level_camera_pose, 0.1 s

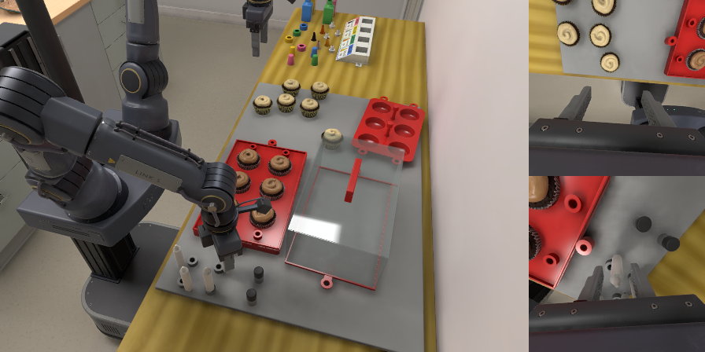R -82 719 449, 0 100 1, 37 0 -93, 40. L -11 539 1042, 0 100 0, -26 0 -97, 75. Base. Camera 800, 0 72 69, 100 0 0
R480680362500600501537500407040 L497635510500600500474500403075 B500500500

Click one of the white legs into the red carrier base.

R479681362500600500537500407040
